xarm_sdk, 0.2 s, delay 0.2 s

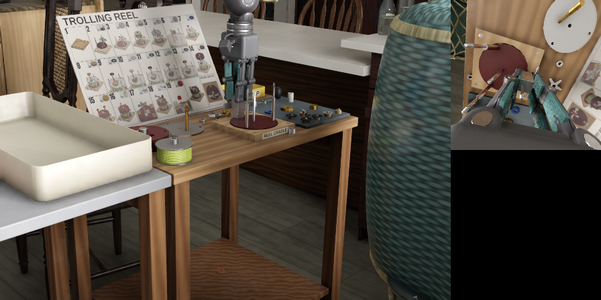R 644 -101 82, 1 1 -100, 100 -10 1, 24. Camera -363 1101 473, 62 -71 -33, -75 -66 1
arm.set_servo_cartesian([643.9, -101.4, 82.2, 179.6, -0.3, 84.4])
arm.set_gripper_position(180)

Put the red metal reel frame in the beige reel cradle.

arm.set_servo_cartesian([643.9, -101.2, 80.7, 179.9, -0.3, 84.4])
arm.set_gripper_position(111)
